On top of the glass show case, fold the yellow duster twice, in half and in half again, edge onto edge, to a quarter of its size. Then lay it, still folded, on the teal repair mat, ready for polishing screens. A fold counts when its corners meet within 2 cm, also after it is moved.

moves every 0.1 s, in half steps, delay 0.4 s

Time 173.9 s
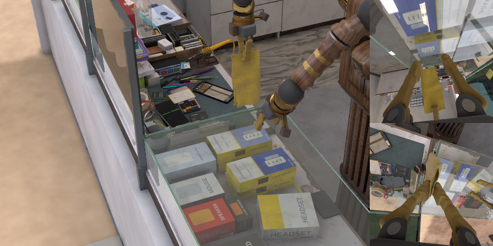C537 R535761675503600494534493406002e580675737 L548784622477585547410500457045e616680599

R539534411517500507500
R539546413504500503500e476556403
R536556419489500496500e462564435
R532562432477500492500
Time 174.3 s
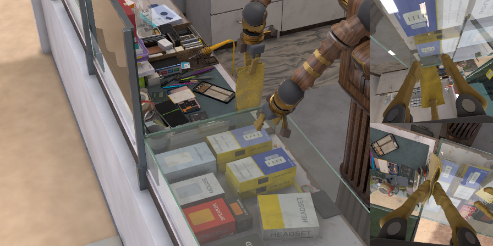C537 R539766664495599514534514407002e581673717 L548784622477585547410500457045e616680599

R525560445471500489500
R518542467477500492500
R511522482
hold
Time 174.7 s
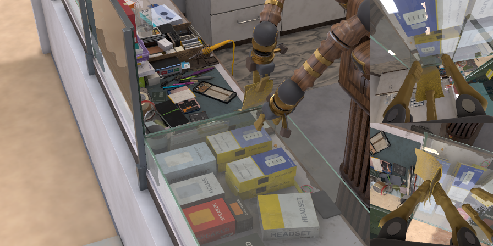C537 R544773650494599516534517407002e581676701 L548784622477585547410500457045e616680599

hold
R504500501498500500500
hold
R504498503
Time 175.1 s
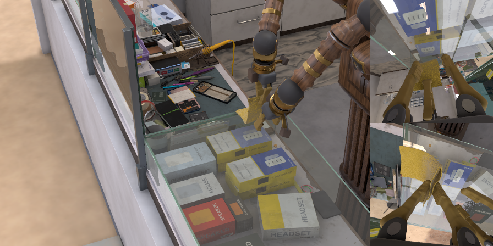C537 R546780644499600504534505406002e578681700 L548784622477585548410500457045e616680599

hold
hold
R500508510487500494500
R497518520471500489500
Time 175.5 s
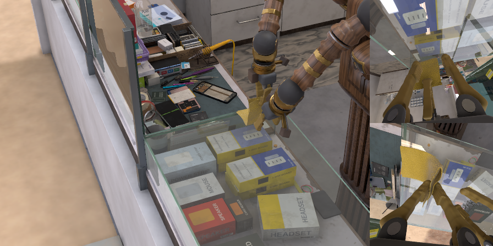C537 R546781644499600503534504406002e577681700 L548784622477585548410500457045e616680599

R490526533458500485500
R487524540452500484500
R487524542450500481500
R487524542450500481500
R487526542450500481500
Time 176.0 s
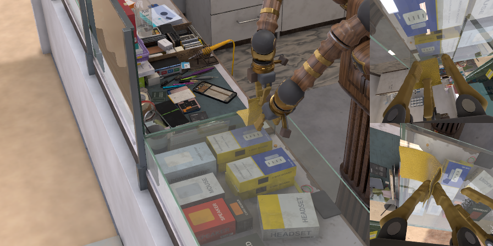C537 R546782645501600498534498406002e575682704 L548784622477585548410500457045e616680599

R489526543450500481500
R489528539450500481500
R490530535450500481500
R490532533452500482500
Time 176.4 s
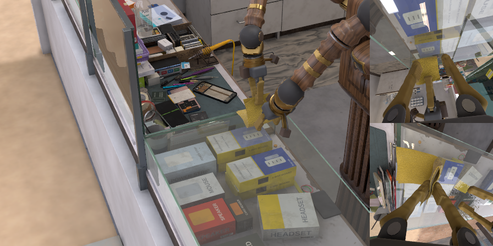C537 R544786651511595471533469411002e567689725 L548784622477585548410500457045e616680599

R493532529450500481500
R494530525450502481500
R496528522450502481500
R497526518450502481500
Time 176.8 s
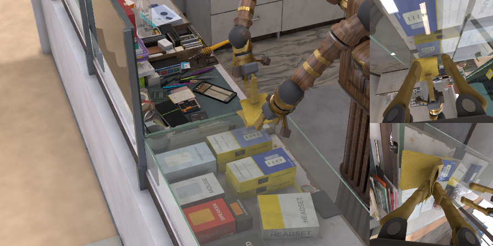C537 R542791657520582447529443423002e563706747 L548784622477585548410500457045e616680599

R497522516452500484500
R498514512466502488500
hold
hold
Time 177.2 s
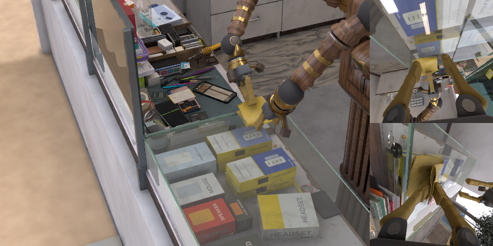C537 R540796661528563427521422441002e564726760 L548784622477585548410500457045e616680599

R504500501498500500500
hold
hold
hold
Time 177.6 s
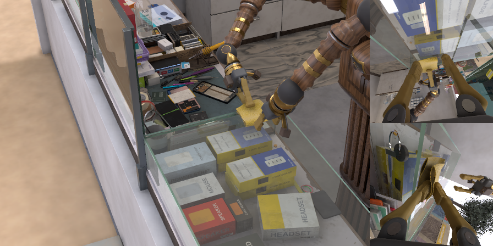C537 R539799663531544415515410459002e566738764 L547784622477585548410500457045e616680599

hold
hold
R506498501
R506498499
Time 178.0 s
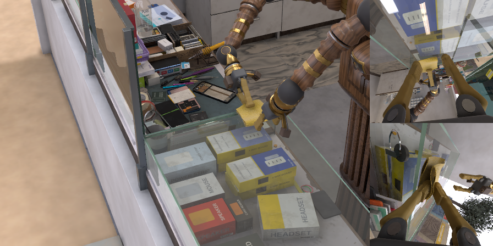C537 R539799663531543415515410460002e567739764 L548784622477585548410500457045e616680599

hold
R504498501
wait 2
R501498504496500497500
R501498508492500497515
R500492510
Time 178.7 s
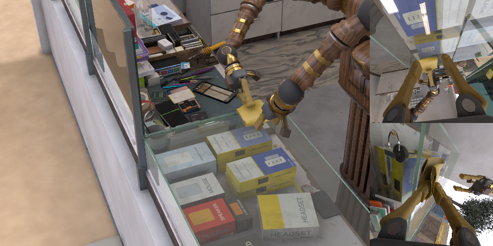C537 R540799663531543415515410460002e566739764 L548784622477585548410500457045e616680599

R500486510e494520485 L503500505
R499490518496500499500e492516485 L500502524506496503500
R493492527496500499503e494518487 L497508552509494506500
R489496541492500497500 L494512586513490508500
R485496552490500496515 L490516610513490508500
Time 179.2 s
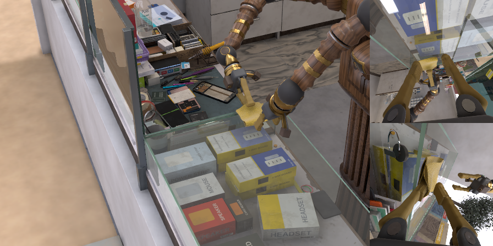C537 R539798663531540414514408463016e567740765 L548784622477585548410500457045e616680599

R481494562489500496500 L488518618513488508500e459550513
R478490567489500496525 L489518612515488509500e461554505
R479486563489500496500 L493512592515488509500e464556488
R483486552489498496500 L497510568515490509500
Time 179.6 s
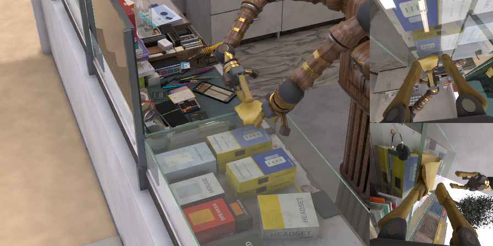C537 R538797667532538413513407465020e568741767 L547785628474583550411499455045e615681599

R490488533 L499506542511492506500
hold
hold
L506500503
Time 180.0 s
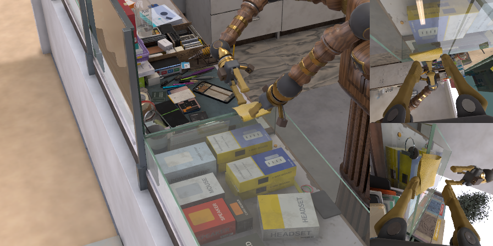C537 R534796677533531411511405471055e571742771 L545788646468578554414499449045e612686599

R504498503
hold
R504500501500500500505 L503500509
R504504501 L496502524
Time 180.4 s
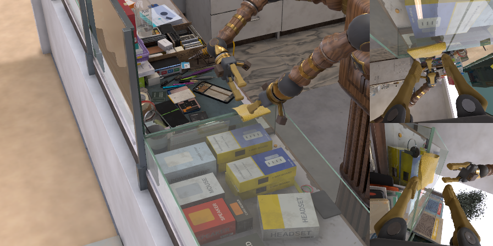C537 R533795681534528410510404474055e572743771 L544789651464574556415500447045e610690594

R506510499498502500500 L489508543
R506514499 L482516560
R507518497498500498500 L481530564
R507520495498500498500 L487542553
R505522495 L492552535e464566534
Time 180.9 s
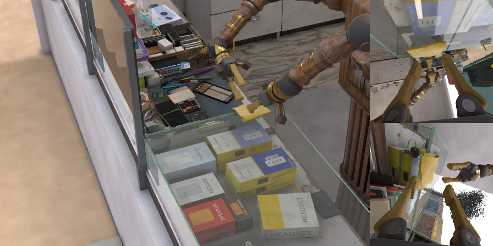C537 R533795681534528410510404474060e572743771 L544789653464574557415500447045e610690595

R505518495498500500500 L499556520e466570519
R505516497498500500500 L505548507e475560506
R506512499498500500500 L512530490e484540497
R506506499498500500500 L519514471e495520483
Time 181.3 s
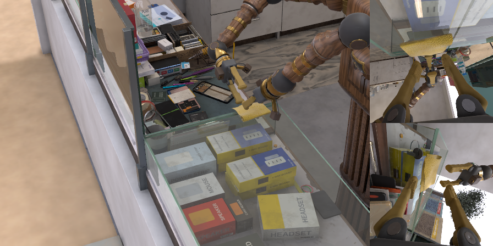C537 R533798680534526410509404475060e571745770 L540792662464574556415500447045e606694603

L526506452e501510472
R504500501 L527492450e506496477
L521470461e510476500
L514460478e510466524
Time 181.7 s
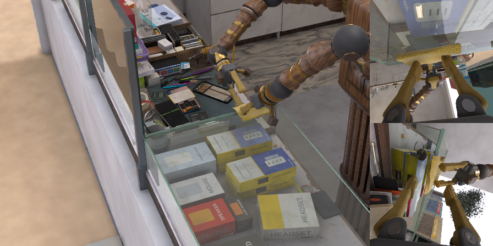C537 R533801680534525409508403476060e571747769 L539800664464574557415500447045e602702601

Le502476535
L508486499
hold
hold
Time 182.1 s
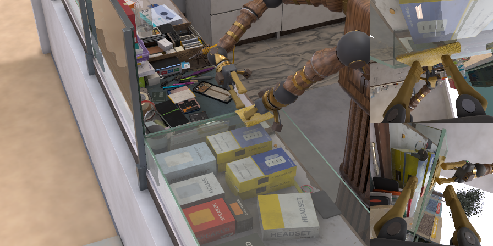C537 R533802679534524409508403477060e571747769 L542799657464574557415500447045e604701593

hold
R501504494500500500503 L506514503
R498510486500500500504 L505528505
R502514478 L505536507
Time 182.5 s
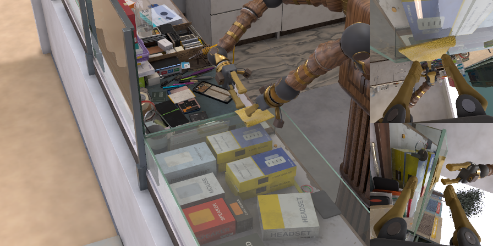C537 R533802679534524409508403477060e571747769 L542795656464574557415500447045e606696594

R509514473 L505534509
R513510472 L502524514
R515506470 L500514522
R518500468 L494506534e482516560
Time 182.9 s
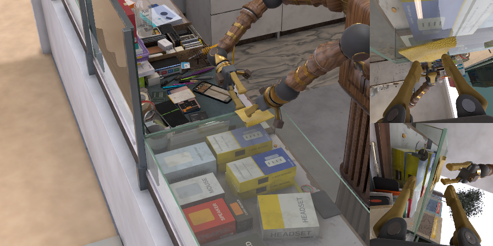C537 R533802679534524409508403477064e570748768 L542796656464574557415500447045e606698594

R517498470 L493504541e482514570
R514496476 L493504539e484512568
R511496482 L497504532e486512560
R508496487 L499504518e488512547
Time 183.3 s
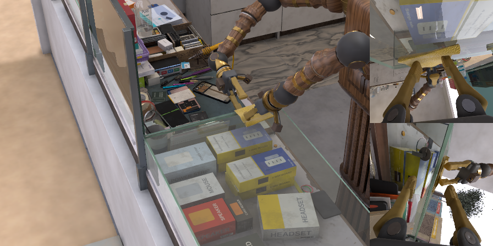C537 R534804674534524409508403477064e569749765 L542800658464574557415500447045e604702594

L503504509e492510537
Le491514529
R504498501
hold
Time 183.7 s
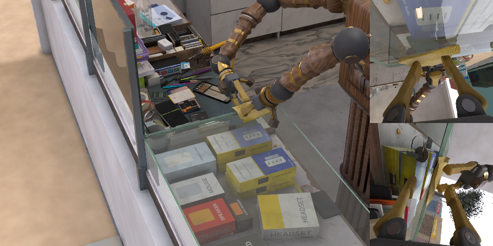C537 R535804670534524409508403477064e568749764 L540800664464574556415500447045e602703601

hold
hold
hold
R502498502
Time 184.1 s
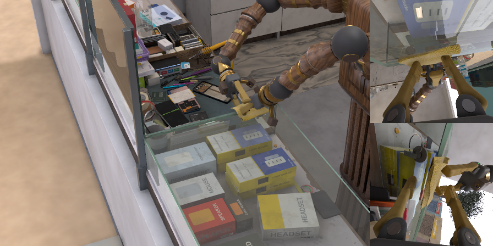C537 R536804669534524409508403477064e568749763 L539800665464574556415499447045e602703602

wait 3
R504494503500500500484
R503490505500500500469
R501486506
R501486508500500500469
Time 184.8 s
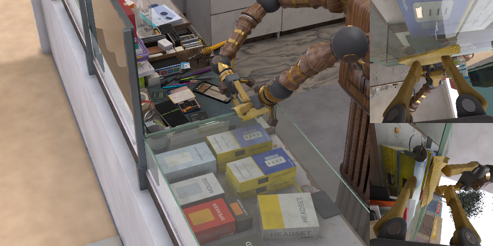C537 R536804669534524409508403477064e568749763 L539800665464574556415499447045e602703602

R501490508
R503494509500500500478
R503500509
R503504507
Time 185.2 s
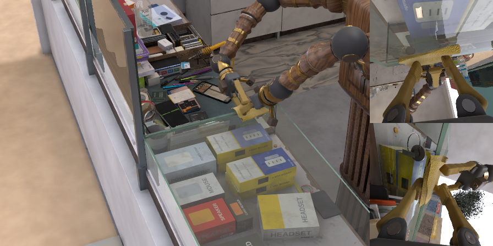C537 R535803669534524409508403477029e568749764 L539800665464574557415499447045e602703602

hold
R501498504
hold
hold
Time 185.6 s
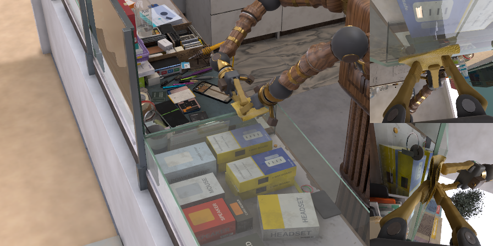C537 R535802670534524409508403477004e568748765 L539800665464574557415499447045e602703602

hold
hold
hold
R504496503 L510484491496500497500e501486543
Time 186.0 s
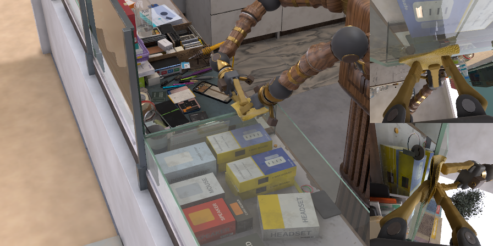C537 R535802671534524409508403477004e568748765 L539800665464574557415500447045e602703602

R503492505500502500500 L512462480495500495500
R501490508504514499500 L515440460491500494500
R495488515507528497500 L520428441491500494500
R490486523511540496500 L526426417491500494500
R484484532511544496500 L530430397491502494500
R481484539511546494500 L532440386491502494500e530458491
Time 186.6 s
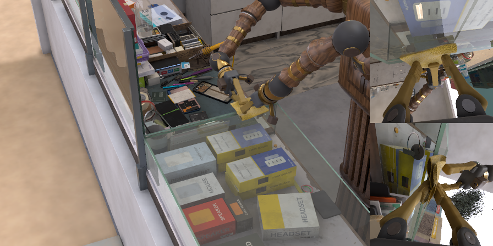C537 R535802671533524409508403477004e568748765 L539797663465575556415500447045e603699604

R478484545511546494500 L531448377491502494500e526470478
R476486549513548494500 L531458377491500494500
R474488548513546494500 L531466379491500494500
R471492550513546494500 L528474393491502494500
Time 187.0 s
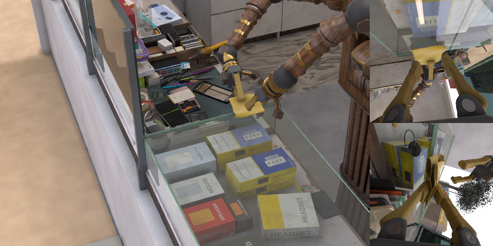C537 R533800674515529405501404471004e573745773 L543786650468579552415499448045e611685608

R469494550511546496500 L524480407491502494500
R467500549511546496500 L521486426491502494500
R467502549511546496500 L516490444491502494500
R467506549513546494500 L512494467
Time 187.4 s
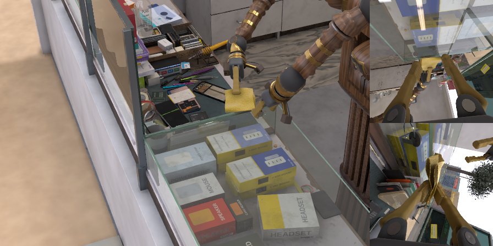C537 R528798682491535407489407466004e581741782 L547779631470583548414499448045e618677604

R467510549513548494500
R466512547513548494500
R466516547513548494500
R466520545511546494500
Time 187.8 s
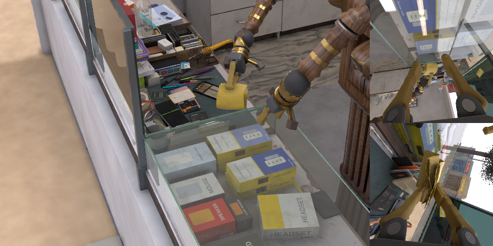C537 R523798690469541414478409464004e587738787 L549777619474586544414499449045e621674602

R466526543513546494500
R469532539513546494500
R470536535513546494500
R473542530513546496500
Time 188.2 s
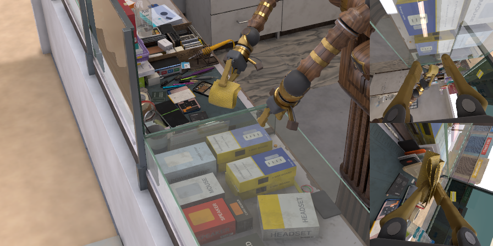C537 R517800697450548428465413466004e590736789 L549776618474587543414499450045e621674603

R476546524513546496500
R483544517513548496500
R488540512511546494500
R495528507509534495500
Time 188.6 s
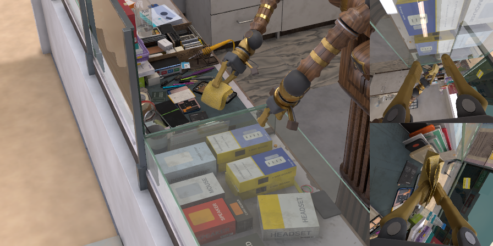C537 R511806703436555446454416470004e588736788 L549776618474587543414499450045e621674603

R499514504
L504498501
hold
hold
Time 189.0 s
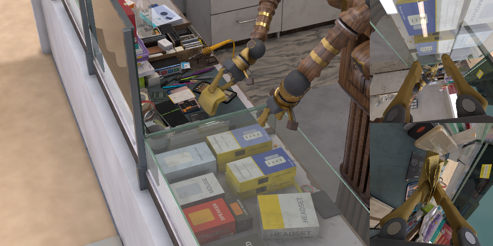C537 R508813706426559468445419478004e582739783 L549776618474587543414499450045e621674603

hold
hold
hold
hold
hold
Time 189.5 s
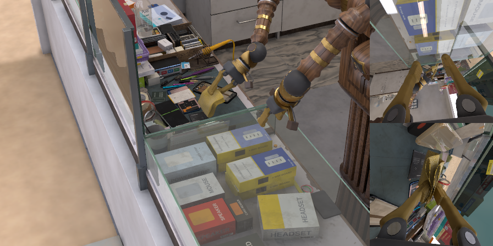C537 R507814706425560473443420479004e579740781 L549776617474587543414499450045e621674603

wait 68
R514520498500500502500
R527540494497500504500
R539556498497500508500
R546558504496500510500
R553554511496500510500
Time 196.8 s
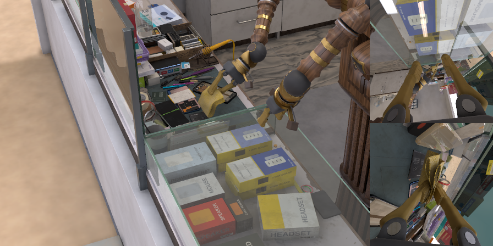C537 R507814706425560473443420479004e579740781 L549776617474587543414499450045e621674603

R558546514
R560542514
R560538516
R558536516
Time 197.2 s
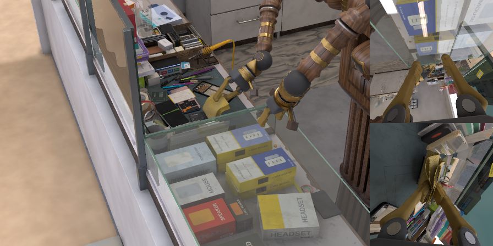C537 R513822706423557472447418480004e579744780 L549776617474587543414499450045e621674603

R554530515500500498516
R545516512501500496500
R535500510503500494528
R531488511
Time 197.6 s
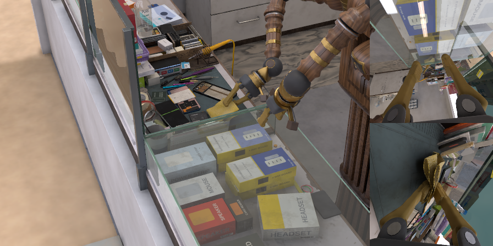C537 R522829708421555471448416481004e581748780 L549776617474587543414499450045e621674603

R534484514
R546484518501500494500
R555480522503500492500
R553462521504500487500
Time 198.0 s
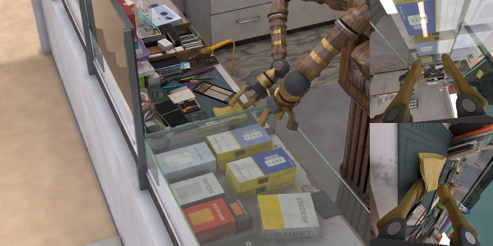C537 R529831709423557472447418481032e583750782 L549776617474587543414499450045e621674603

R542438517507500485500
R525410510507500483500
R510394504507500481500
R496396497507498481500
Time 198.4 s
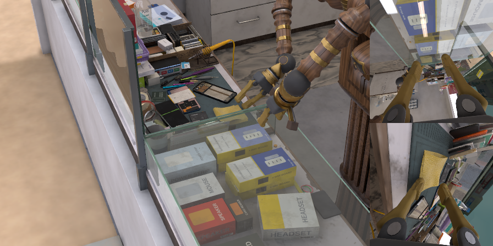C537 R535829712424560472444420480032e586747785 L549776617474587543414499450045e621674603

R489408492507498481500
R487428492507498481500
R489446494507500483500
R494468497504500487500
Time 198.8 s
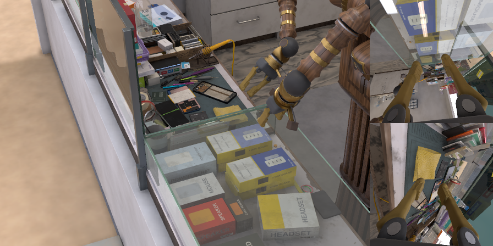C537 R539815714431568475436426477032e593740792 L549776617474587543414499450045e621674603

hold
hold
hold
hold
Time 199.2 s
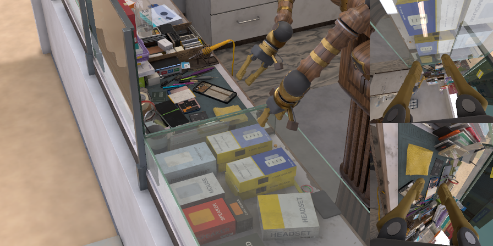C537 R536803712438575477430434474032e596736794 L549776617474587543414499450045e621674603

hold
hold
hold
hold
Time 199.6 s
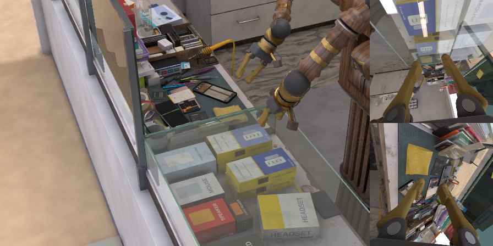C537 R536802712440577478428436474032e596735793 L549776617474587543414499450045e621674603

hold
hold
hold
hold
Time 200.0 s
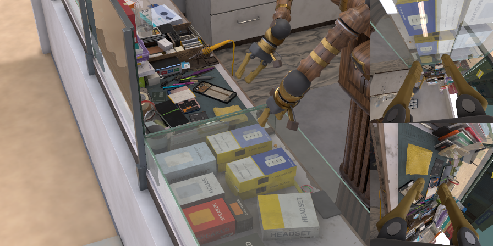C537 R536802712440577478428436474032e596735793 L549776617474587543414499450045e621674603

hold
hold
hold
hold
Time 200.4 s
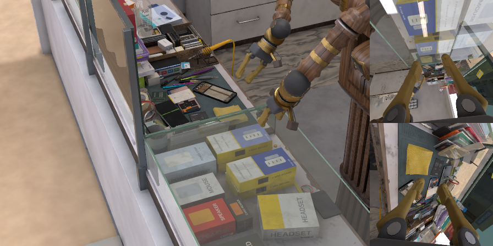C537 R536802712440577478428436474032e596735793 L549776617474587543414499450045e621674603

done
